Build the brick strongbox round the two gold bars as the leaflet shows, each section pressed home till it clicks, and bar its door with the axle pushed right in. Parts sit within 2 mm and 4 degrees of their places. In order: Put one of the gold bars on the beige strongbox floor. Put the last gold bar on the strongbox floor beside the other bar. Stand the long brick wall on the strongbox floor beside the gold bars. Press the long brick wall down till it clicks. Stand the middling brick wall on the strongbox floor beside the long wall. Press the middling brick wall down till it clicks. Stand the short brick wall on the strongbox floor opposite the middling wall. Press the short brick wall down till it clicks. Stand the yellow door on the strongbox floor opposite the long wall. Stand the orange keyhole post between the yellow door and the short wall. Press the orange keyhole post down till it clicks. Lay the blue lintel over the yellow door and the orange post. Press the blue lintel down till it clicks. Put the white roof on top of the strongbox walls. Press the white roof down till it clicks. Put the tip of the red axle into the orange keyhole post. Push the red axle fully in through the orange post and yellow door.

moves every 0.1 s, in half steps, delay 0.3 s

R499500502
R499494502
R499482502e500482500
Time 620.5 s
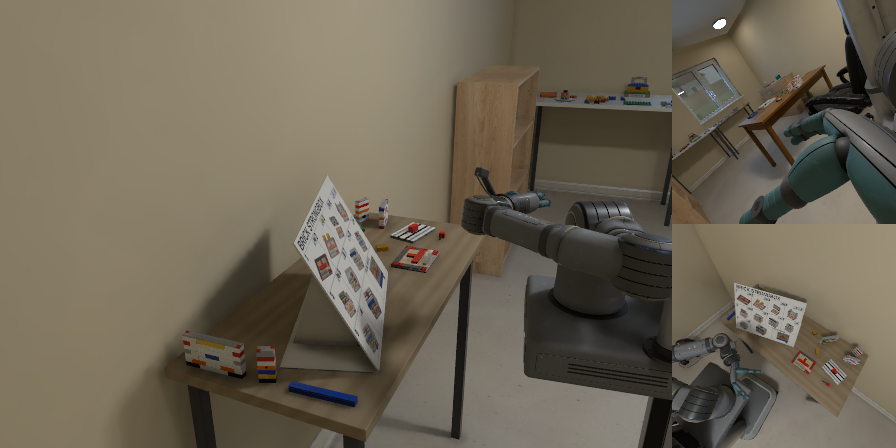C522 R598604544512521597599499488081t513490603i518589604m503590605e612596439

R501462503e500462500
R501446503e500446500
R499434504e500438500
R498434503e500440500
R498438503e500444500
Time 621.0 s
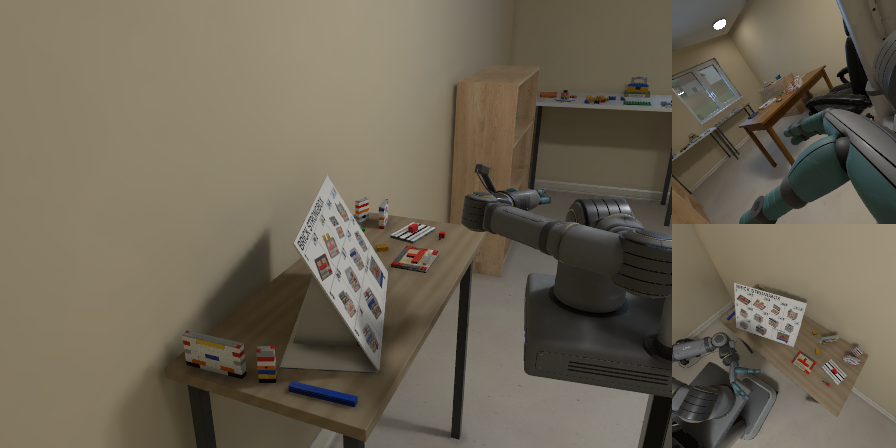C522 R597602544512521597599499488081t513490603i518589604m503590605e612594439

R499446502e500450500
R501456503e500450500
R501470503e500460500
hold
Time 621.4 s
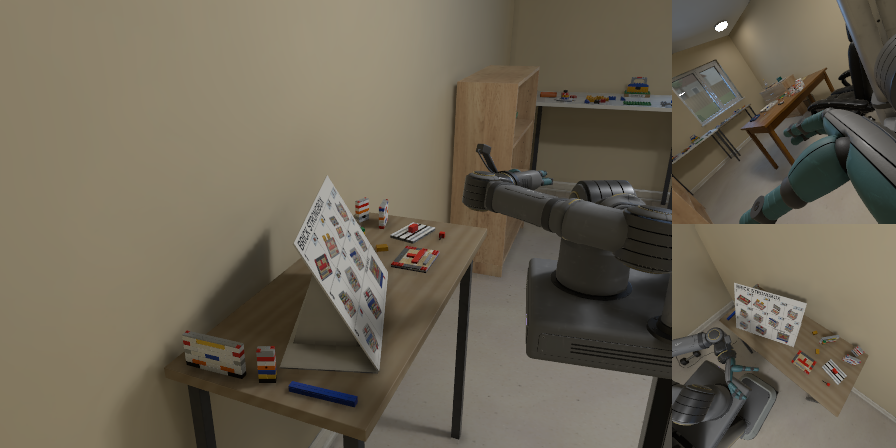C522 R597591544512521597599499488081t513490603i518589604m503590605e612584439

hold
hold
hold
B502501500
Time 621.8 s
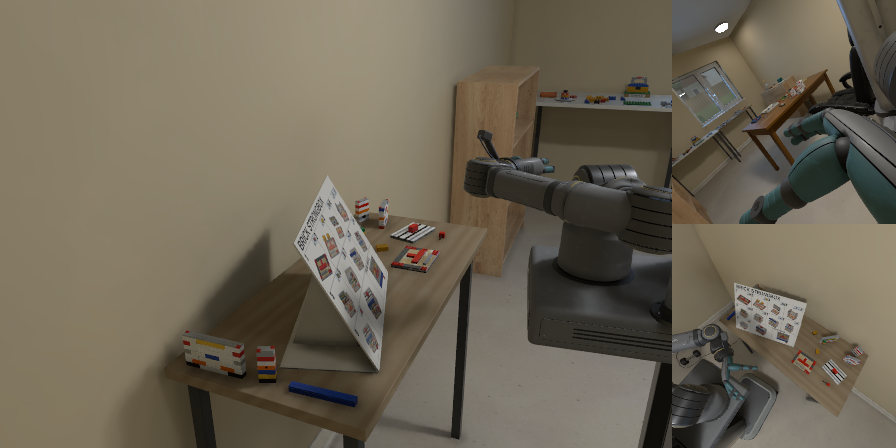C522 R598585544512521597599499488081t513490603i518589604m503590605e612577439

R499500502 B510506500
B523514500
B535522500
B543527500
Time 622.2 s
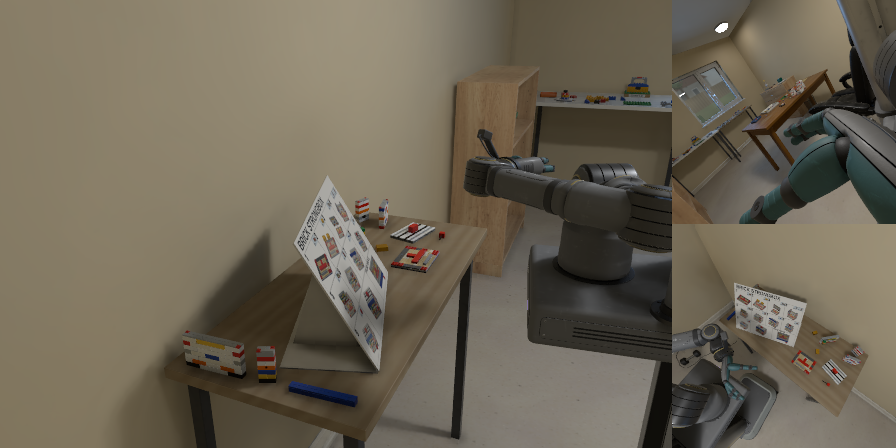C522 R597585544512521597599499488081t513490603i518589604m503590605e612577439

B547529500
B547529500
B542526500
B533520500
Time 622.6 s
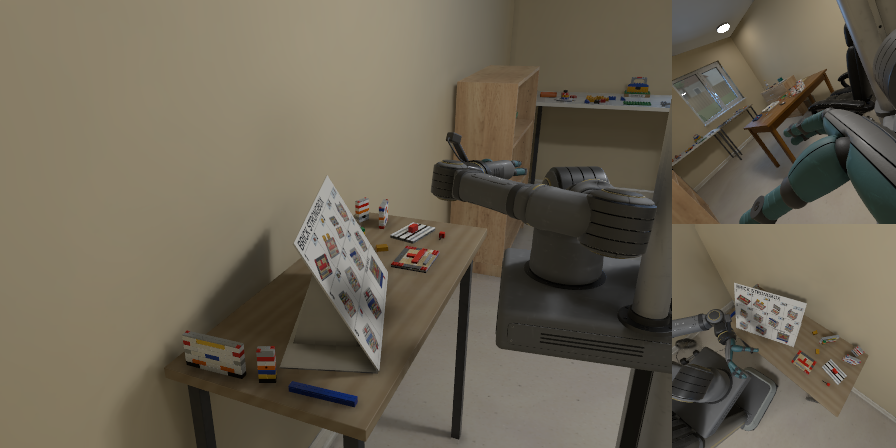C522 R579586539512521597599499488081t513490603i518589604m503590605e596577435

B521513500
B509505500
hold
hold
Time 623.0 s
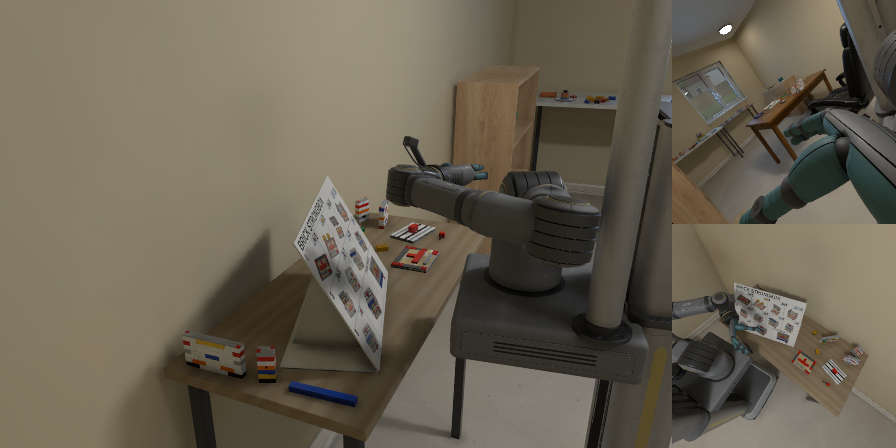C522 R559586534512521597599498488081t513490603i518589604m503590605e576577429

hold
hold
hold
hold
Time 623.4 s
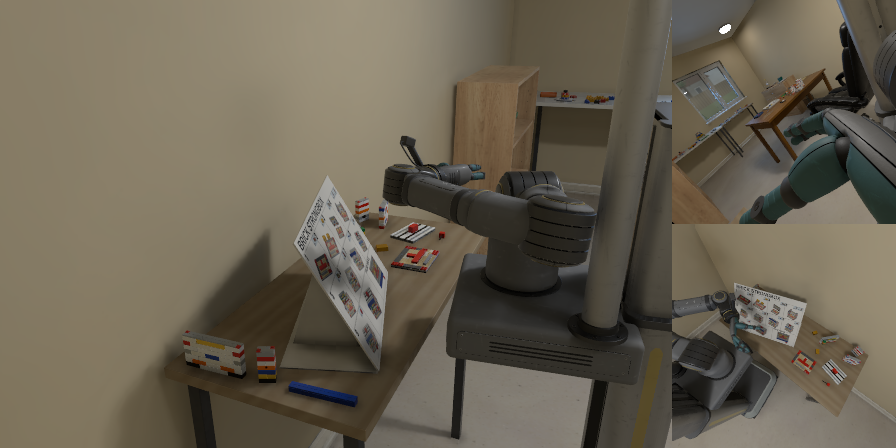C522 R559585534512521597599499488081t513490603i518589604m503590605e573577429

hold
Ri499500500m500493500
Ri497500500m500474495
Ri496500500m501455478
Ri496500500m502457461
Rm501474464
Rm500492482
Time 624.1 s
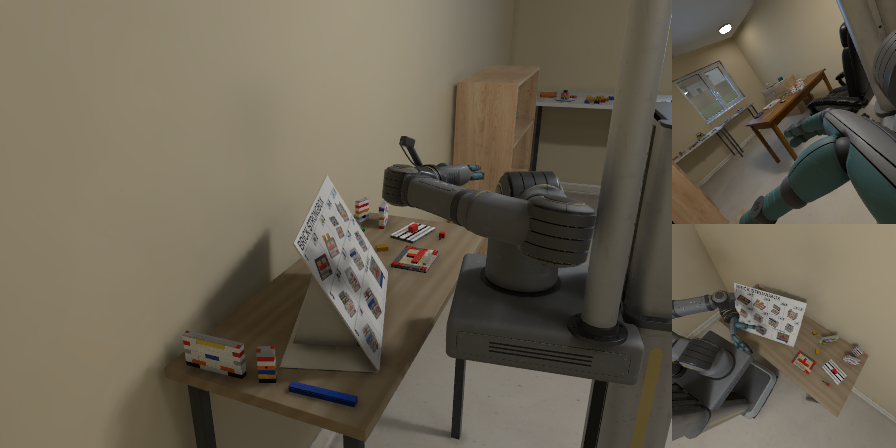C522 R559585534512521597599499488081t513490603i517589604m503580605e573577429

Rm501498492
hold
R499494502t500503501i500497501
R499470502t500508501i500492498m500500499e503486502
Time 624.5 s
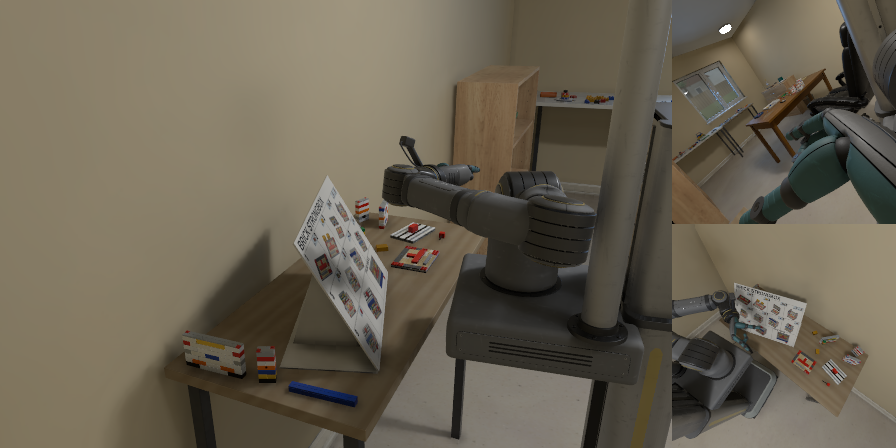C522 R559585534512521597599499488060t513490603i513588604m505537566e573577429

R499438504t500511497i500488493e509464504
R498398506498498499500t500512492i500488488e508454510
R500366512498496499500t500511487i500490488
R497346519499494497500t500510489i500490493
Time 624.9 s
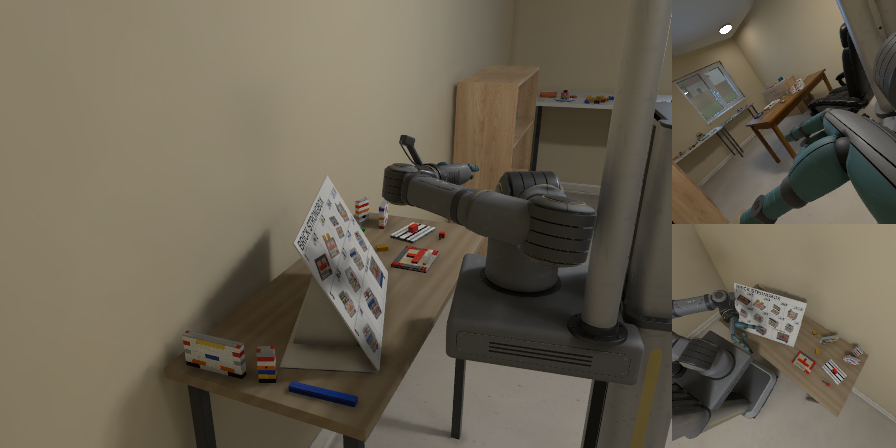C522 R559584534512521597599499488055t513492604i513583605m506536563e573576429

R497342534496488495500t500510493i500497497
R494356563492474490500t500503497i501497499
R491384594487460484500t500503499i500498500e495426533
R487430618483446479500t500503499i500497499
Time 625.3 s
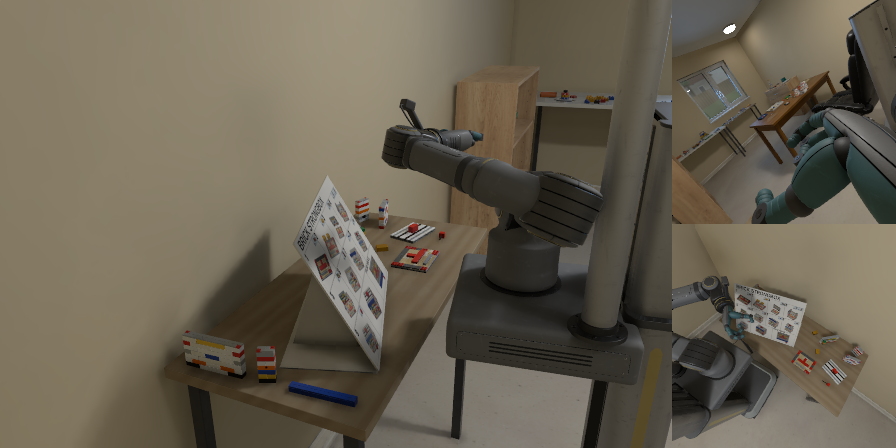C522 R558565535510522597599498490032t513508593i513568592m505536563e574569431

R480476628480436475500t500511498i501490497m500500498
R476518630477430473500t500502500i500498500m500500499
R472548626475426472500t501507499i501492498m500500498
R471574620474426474500t500496501i499505502m500500501
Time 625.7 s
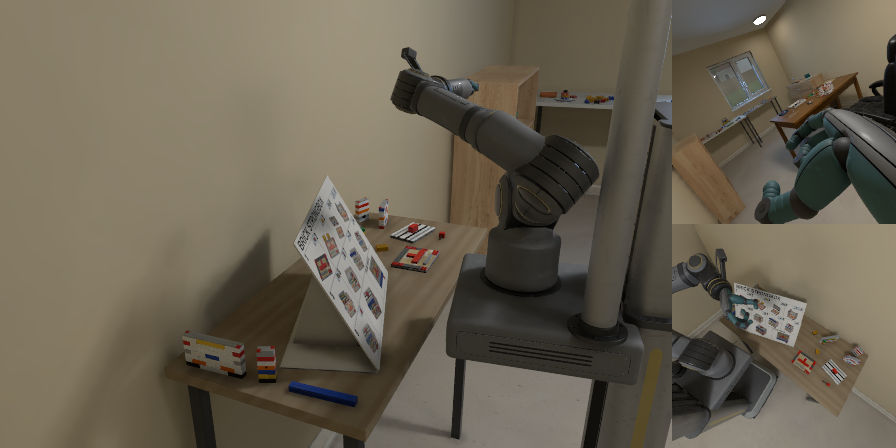C522 R556546548494529595599492508025t513513590i513564591m505536563e573557436

R468592613474424474500
R469606609474426474500
R467616608474426474500t500498500
R468624606473426475500
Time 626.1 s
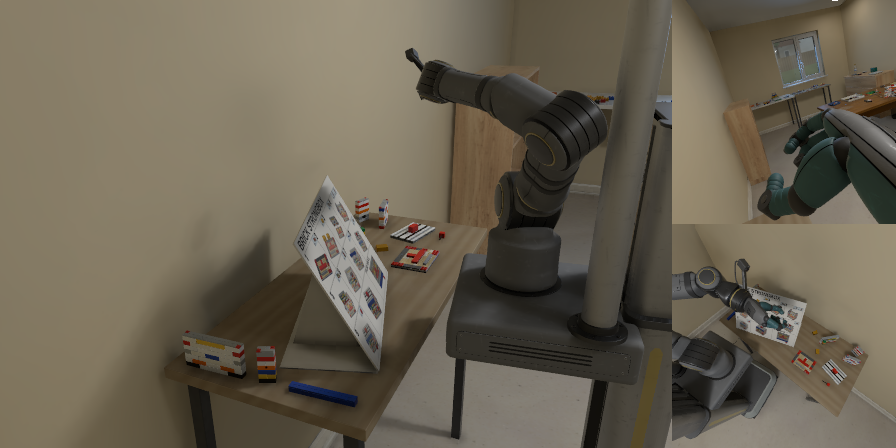C522 R552551568465545582586482547015t513520590i514558590m505537561e578544444

R468628606473428475500
R470632604475430476500
R470636604475434476500
R470640600477436477500
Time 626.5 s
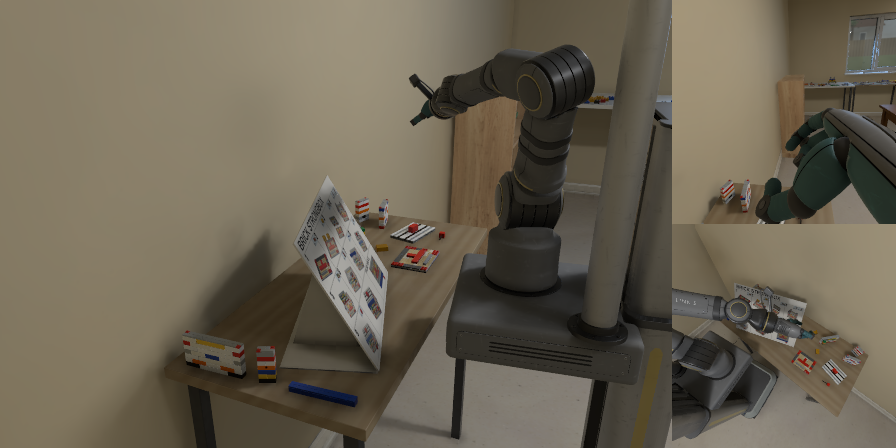C522 R546569584445562555557480580022t513515590i513564592m505537562e578529463

R472644594477440480500
R475648582480450482500e503548684
R478654567484458485500
R480660549489468488500
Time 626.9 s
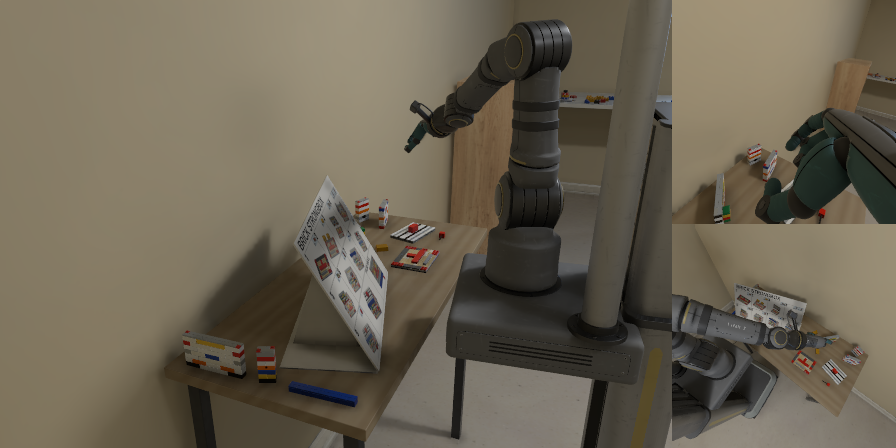C522 R541591600439576523521488597023t513515590i513564592m505537562e582523497

R481666536491476492500
R482668524494484494500
R485664516
R487646508499494497500
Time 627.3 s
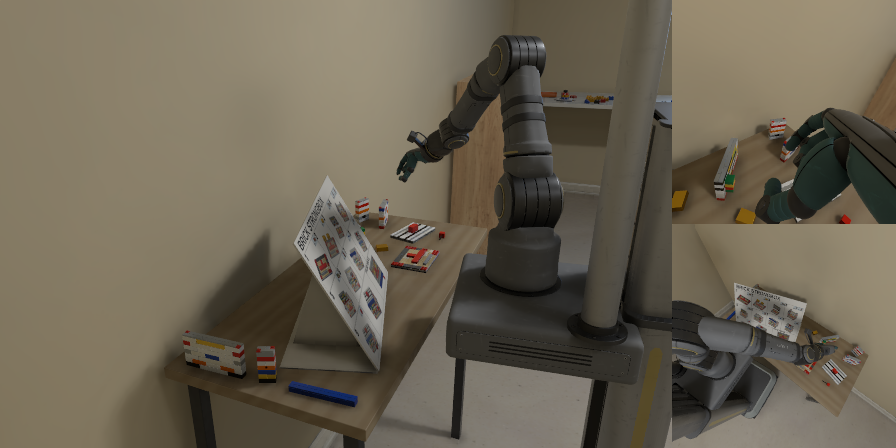C522 R537615611443582500495497600023t513515590i513564592m505537562e583531525

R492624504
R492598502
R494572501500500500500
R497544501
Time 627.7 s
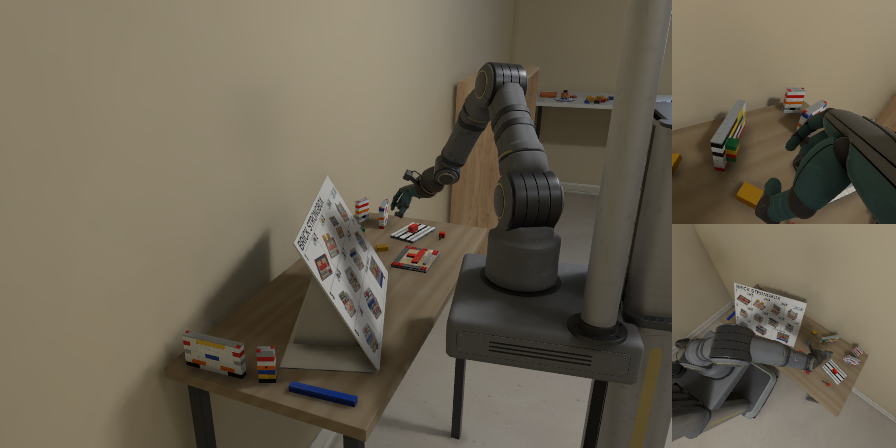C522 R535642614446584493487500599023t513515590i513564592m505537562e581545542

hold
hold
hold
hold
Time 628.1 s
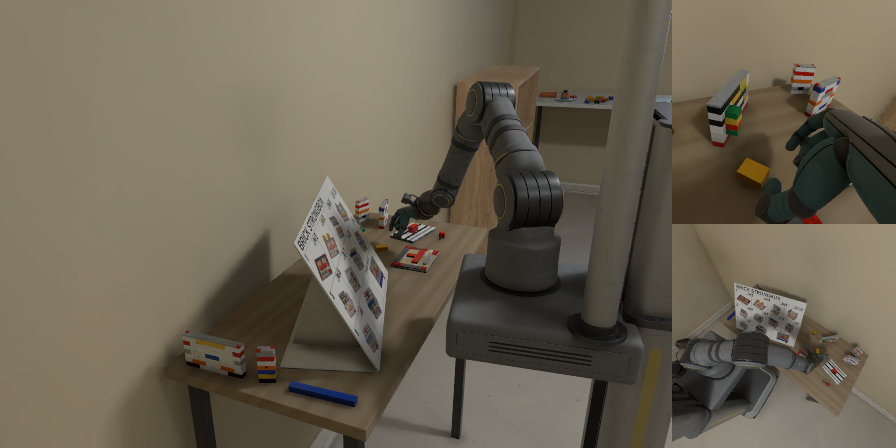C522 R534655615446584493486500599023t513515590i513564592m505537562e579554548

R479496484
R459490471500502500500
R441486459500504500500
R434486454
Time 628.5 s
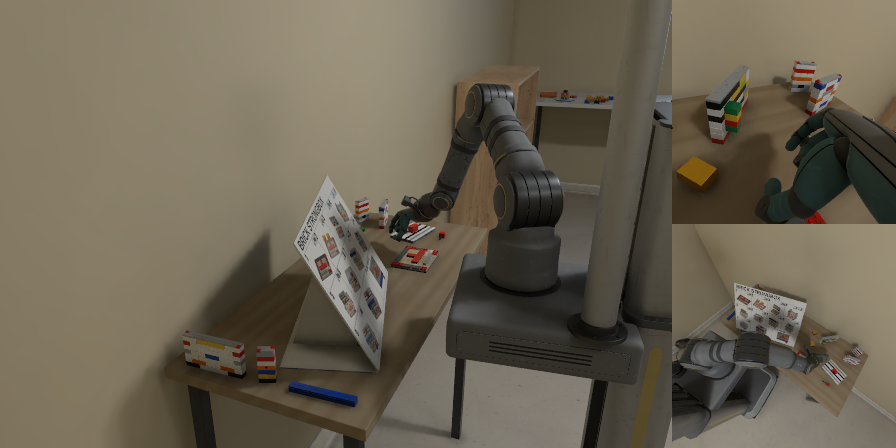C522 R534656615446584493487500599023t513515590i513564592m505537562e579555549

R442498464
R457512479501502498500
R475516491
hold
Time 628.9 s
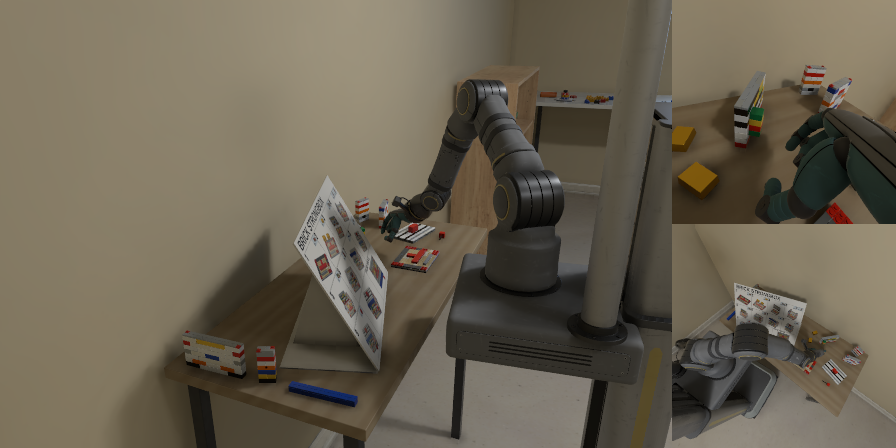C522 R526654609446584494488500599023t513515590i513564592m505537562e573552546

hold
R498500499
hold
hold
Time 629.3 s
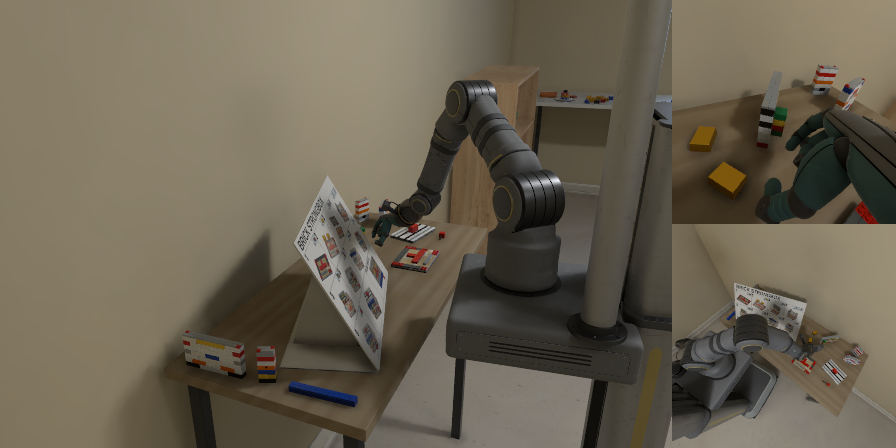C522 R521656607446584494489500599023t513515590i513564592m505537562e568552545

R492500487498504511500
R485500476497508519500
R485496471497512527500
R490496472497514529500
R489502481499510523500
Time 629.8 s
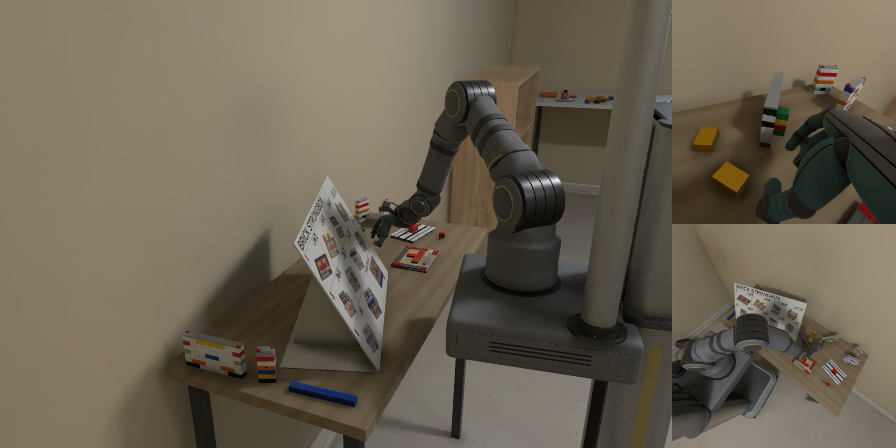C522 R520656605444583494490500599023t513515590i513564592m505537562e568552545

R484512487499506516500
R484514495
hold
hold
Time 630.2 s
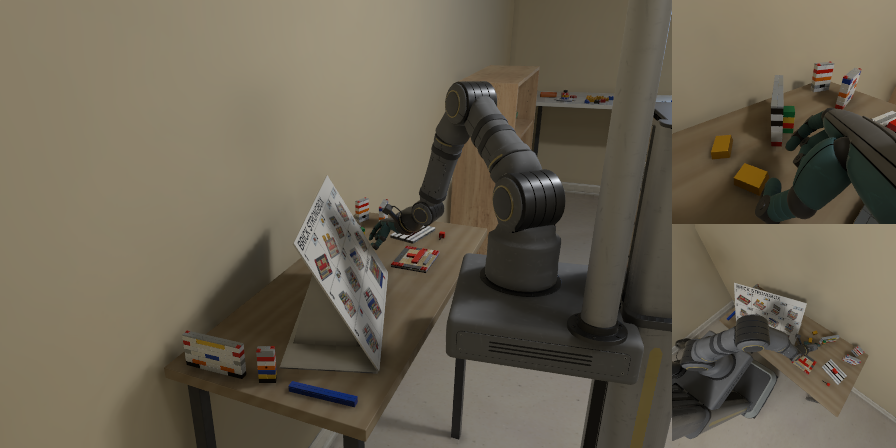C522 R518656601432573498497500600023t513515590i513564592m505537562e568554546

hold
hold
R487512501
R476524501
R467532500
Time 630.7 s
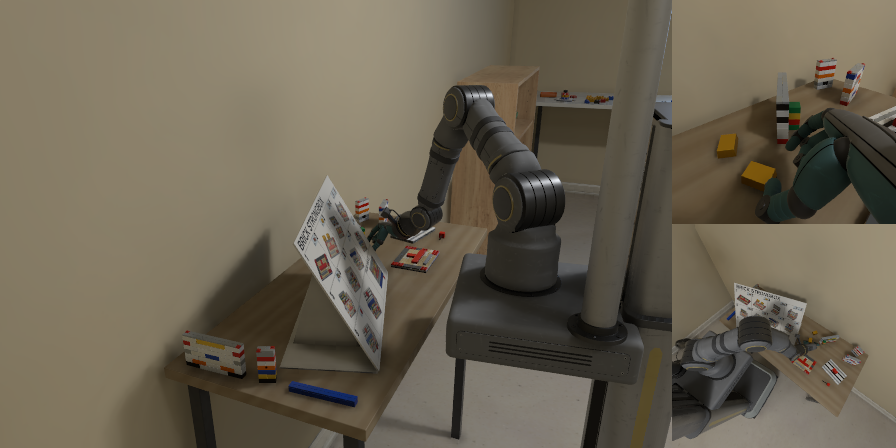C522 R516657601431572498497500600023t513515590i513564592m505537562e567555547

R465534499
R469528499
R478522500502502501500
R486514500
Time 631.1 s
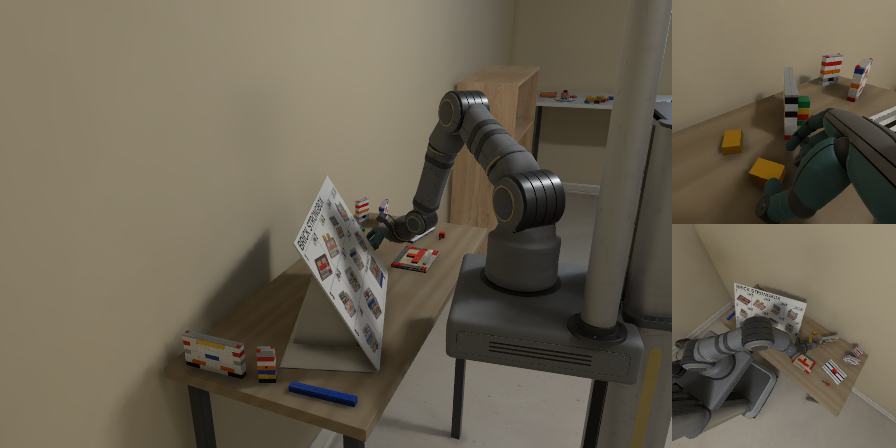C522 R513661601431572498497500600023t513515590i513564592m505537562e565558547

hold
hold
hold
hold
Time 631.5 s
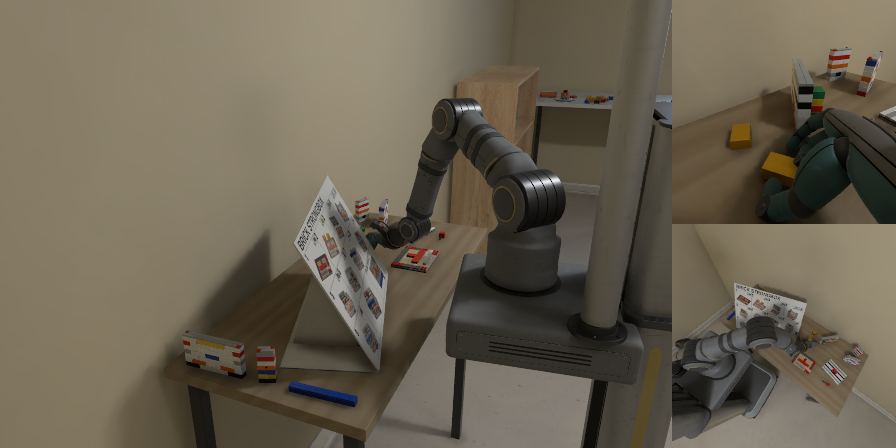C522 R509664601430572499498500600023t513515590i513564592m505536562e562562548

hold
hold
Rt501503500i501496500
Rt501504500i501495500
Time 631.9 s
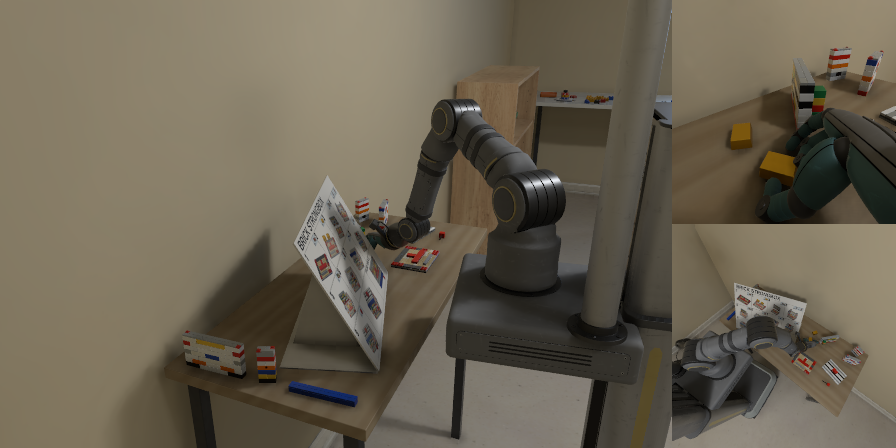C522 R509665601430572499498500600023t513515590i513564592m505537562e562562548

Ri501495500
Rt500503500i500495500
Ri500495500
Rt500502500i500495500
Rt501503500i501495500
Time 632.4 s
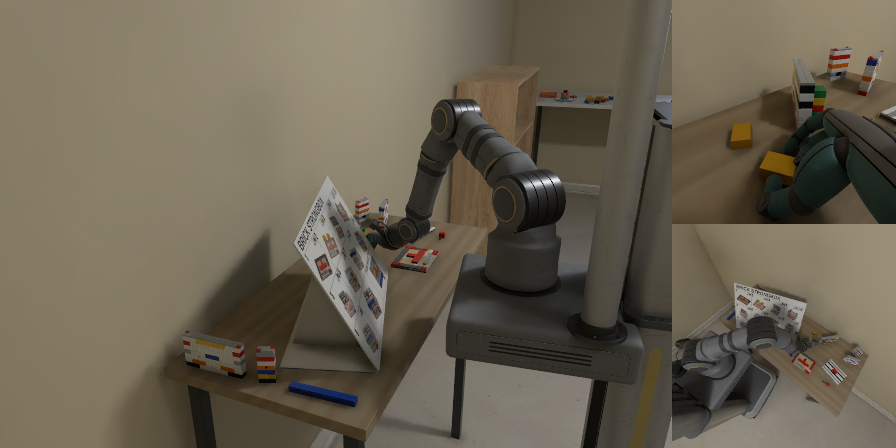C522 R509665601430572499498500600017t514518590i514559592m505537562e562562548

Rt501503500i501495500
Ri500499500
Ri500497498
Rt500504498i501495497m500500498
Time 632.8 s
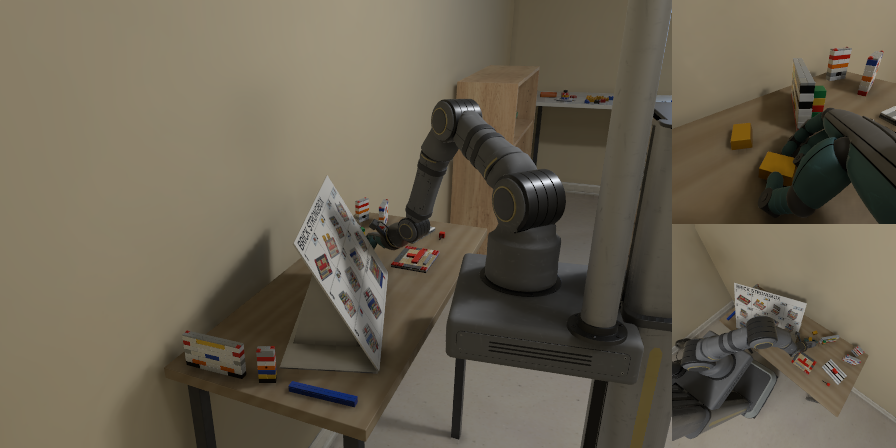C522 R509665601430572499498500600012t514521590i515554592m505537562e562562548

Rt500507497i502492496m500500497
R501494498500496500500
R509478497500488500500t500508497i501490496m500500497
R520468492500476500500
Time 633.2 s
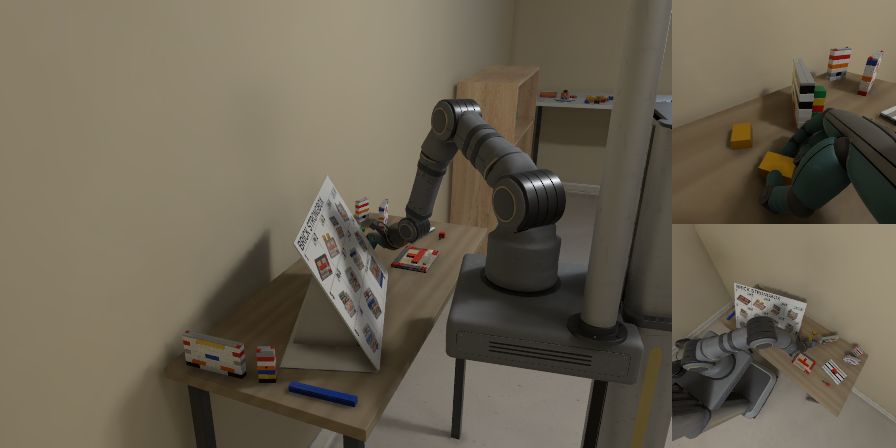C522 R509665601430572499498500600010t515522591i515553592m505537562e562562548

R539474485500458500500m500500497
R554488480500440500500e572498518
R565500481500430500500
R572500492500424500500t500508496m500500498
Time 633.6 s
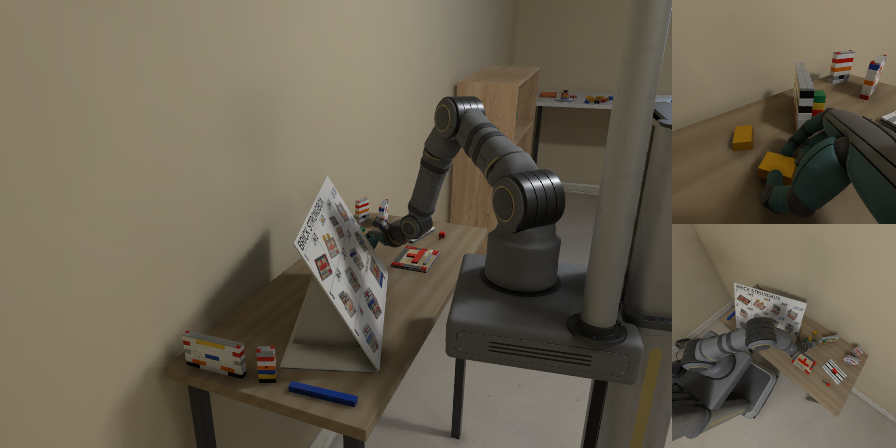C522 R510662601430572495492500600010t515523591i515553592m505537558e565560549

R578488513498422499500
R584474532499420497500
R596466539498420496500m500501498
R605468533498424496500
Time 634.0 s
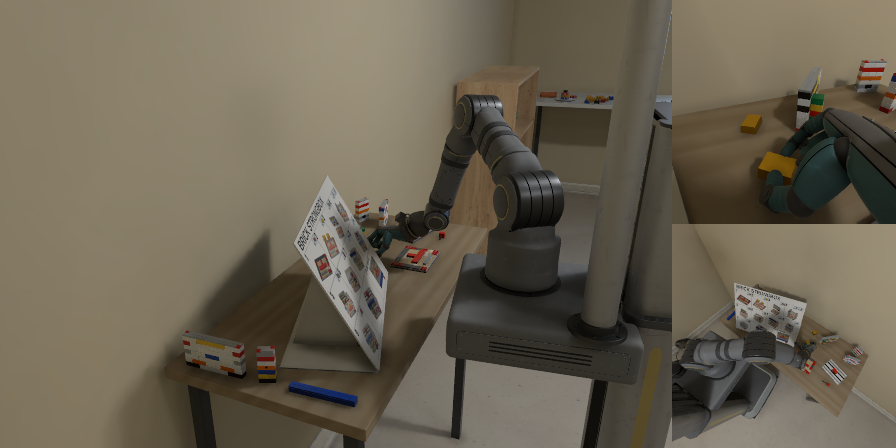C522 R519660598436572472459498591010t515523591i515553593m505537556e575561552

R606480517496432495500
R592496506498444496500
R563516499499462497500
R535526497500478500500
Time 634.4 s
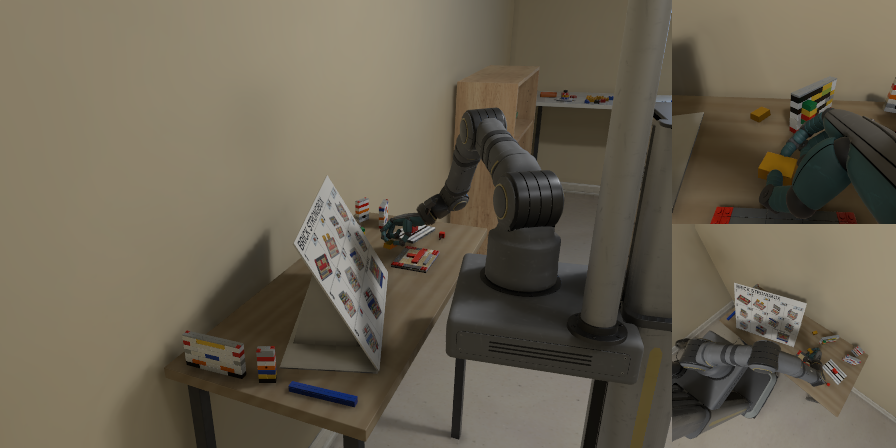C522 R534656603454572448424498565010t515523591i515553593m505537554e578570555

R514524497
hold
hold
hold
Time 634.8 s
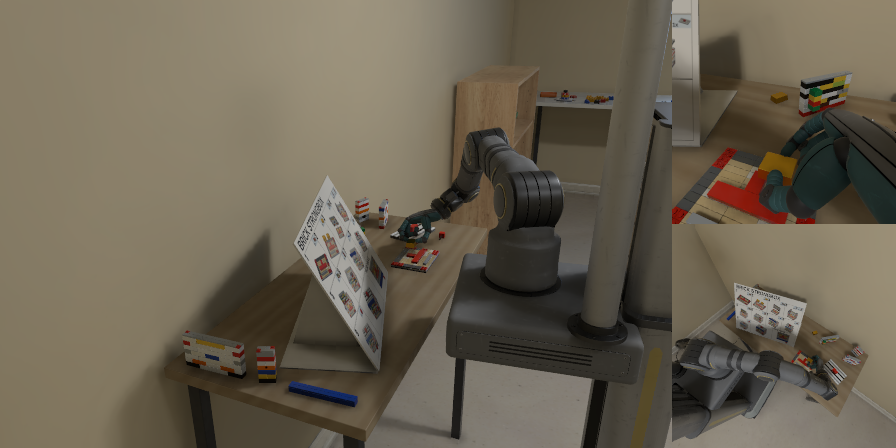C522 R547657603470572438410500544010t515523591i515553593m505538553e582582558

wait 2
R501506503501502498500
R501514506
R502518508499504497500
R500516507
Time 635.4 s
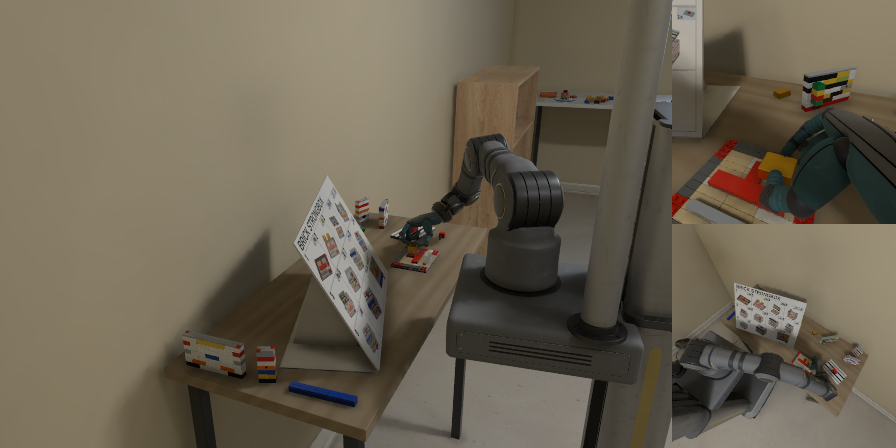C522 R548659603471572437409500542010t515523591i515553593m505538553e582584558

R499510504
hold
hold
hold
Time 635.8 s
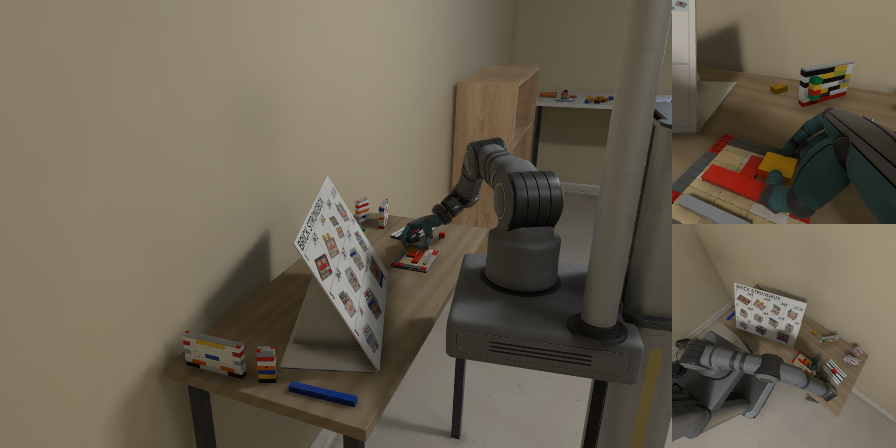C522 R548661604470572437410501544010t515523591i515553593m505538553e582587558

hold
Rt500504498i501495498
Rt500499500i500499500
Ri500501500
Rt500498500i500502500
Rt500497500i500503500
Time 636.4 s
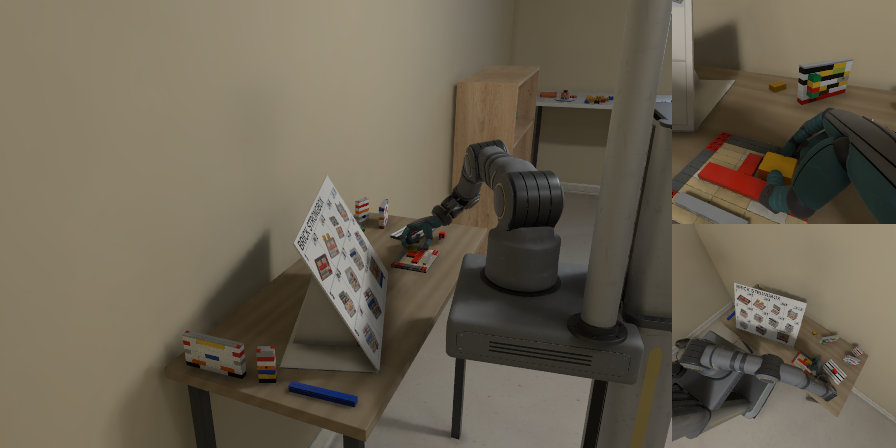C522 R548662604470572438410501544010t515523591i515553593m505538553e582588558

Rt500497500i500503500
Rt499492500i499509499m500499503
Rt499495500m500499506
Rt499497499m500499506
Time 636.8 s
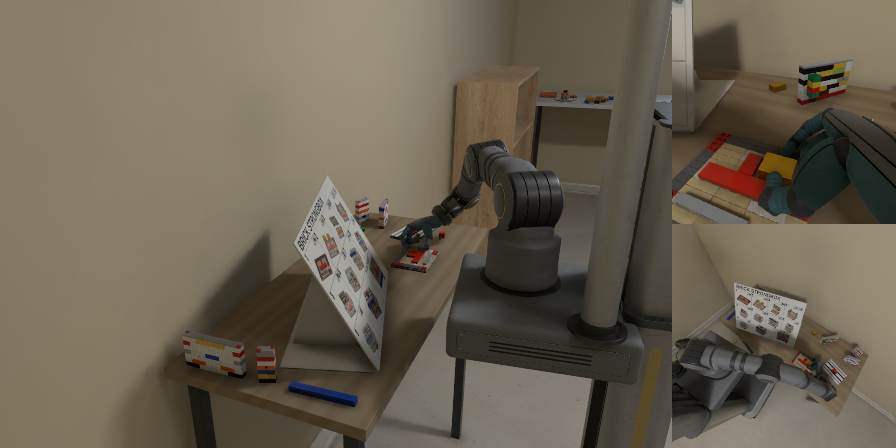C522 R548662604470572438410501544013t515521591i514555593m505538553e582588558

Rm500500505
R498488499506498499500m500500504
R497464501510494499500
R494452501523488501500
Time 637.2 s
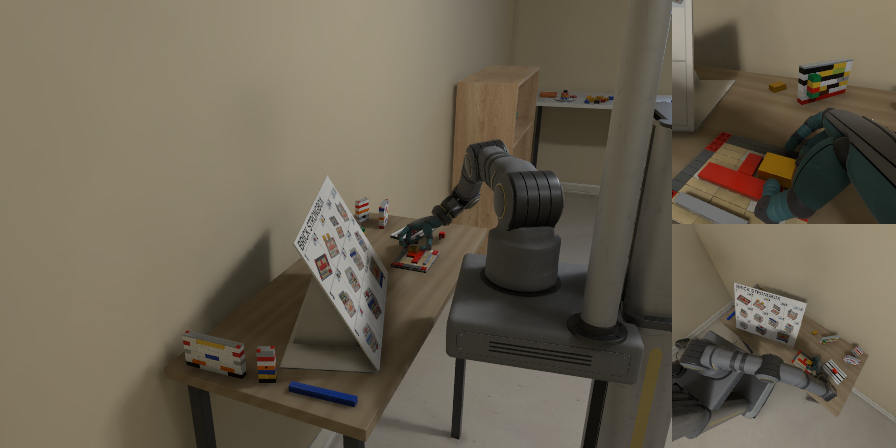C522 R548662604470572438410501544023t514514591i514563592m505536558e582588558

R494456501541480503500
R490472501555472503500
R488486500565468502500
R486498503568464502500e495442485
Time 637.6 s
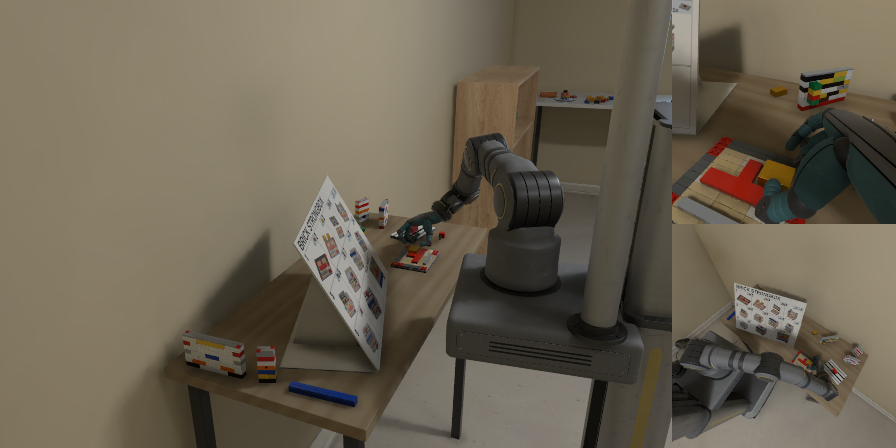C522 R548658604472575441409499541023t513515590i514564592m505536562e582582558

R483504503570464503500
R477506506570464503500
R468506512570464503500
R447502515570464503500
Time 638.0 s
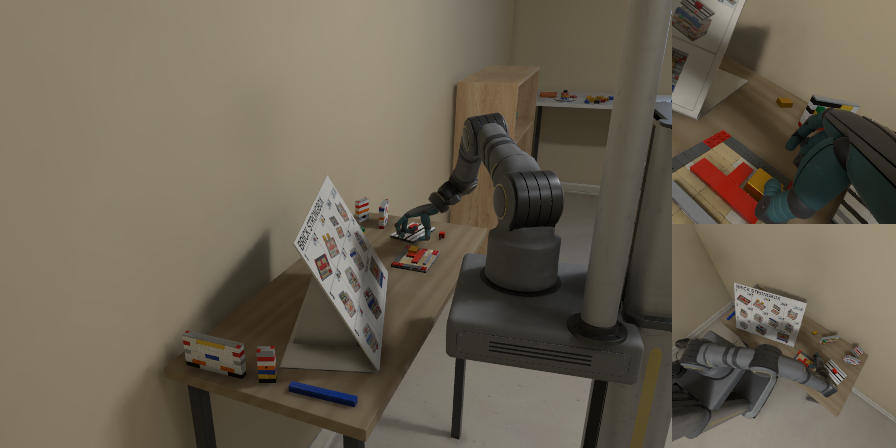C522 R546655605478591465404486523023t513515590i514564592m505536562e580571556

R418498515570464503500
R390494504570464503500
R373492486570466503500e477470485
R366492467569466505500
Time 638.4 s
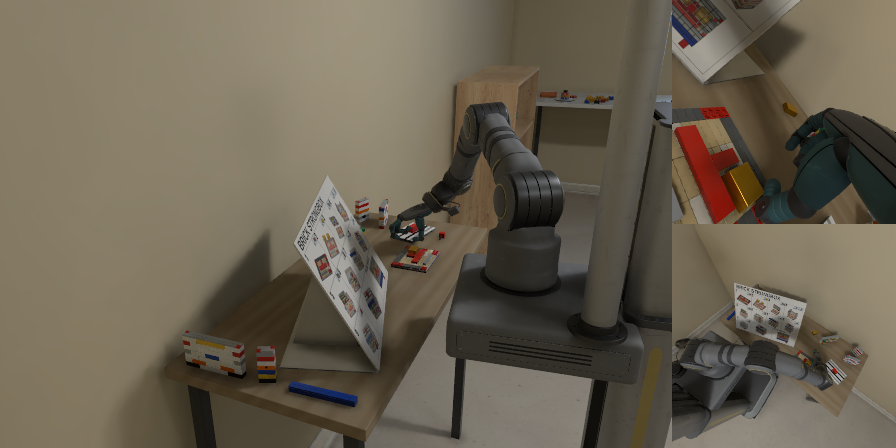C522 R542657608480598498402480496023t513515590i514564592m505536562e579565554

R368492454567466504500
R374494451563468503500
R387500457557470501500
R407508470545476501500
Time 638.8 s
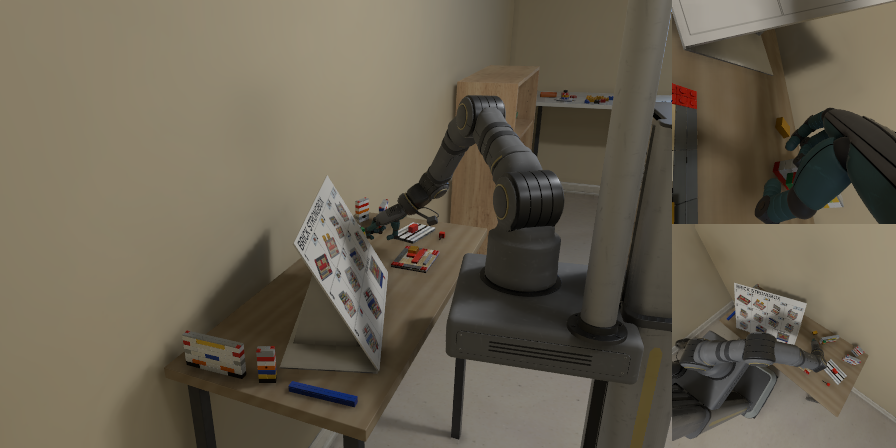C522 R523656609475591532406485470023t513515590i514564592m505536562e575560551

R429516487532484502500
R453516498519490500500
hold
R490504501504498501500
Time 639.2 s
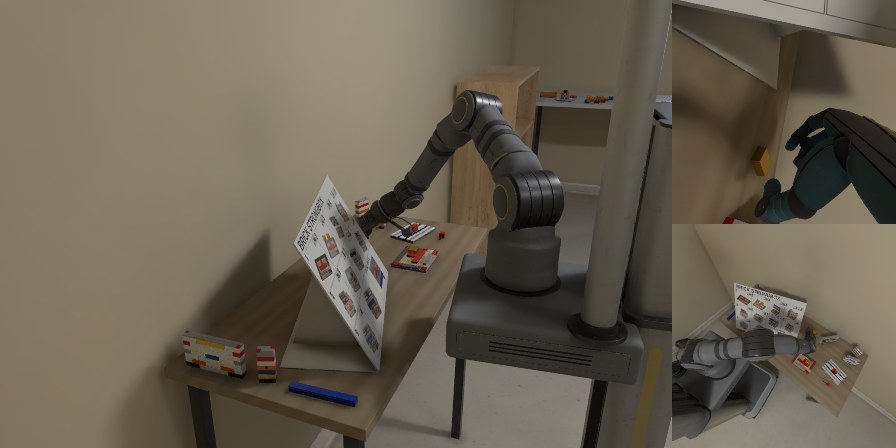C522 R503655602466577554413496452023t513515590i514564592m505536562e572559550

hold
hold
hold
R492512512
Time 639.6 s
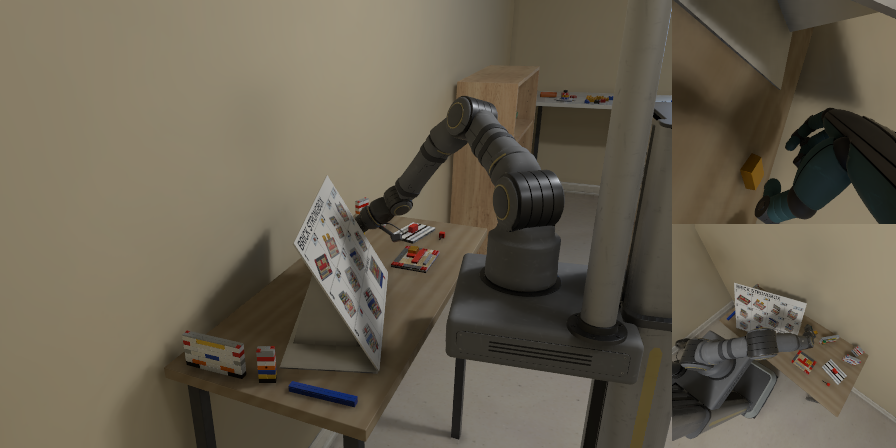C522 R497657602464572559415500448023t513515590i514564592m505536562e571563551

R487524523
R482534531
R480536530
R483530525
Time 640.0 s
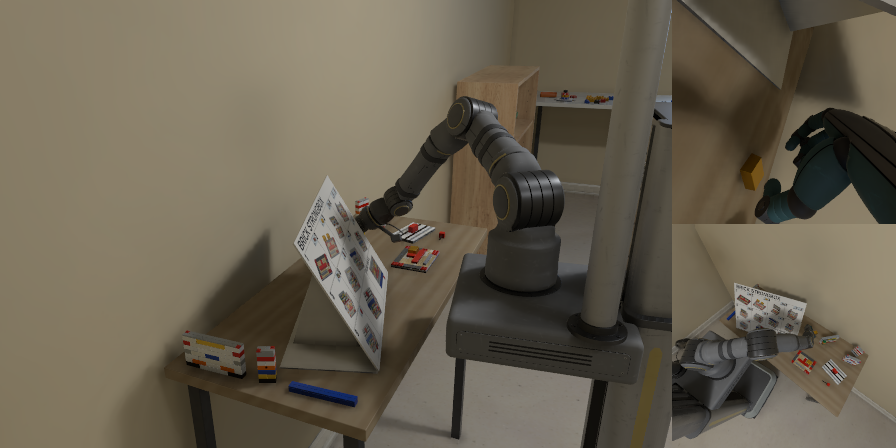C522 R497657603464572559415500448023t513515590i514564592m505536562e570563552

R487522520
R494514513
hold
hold
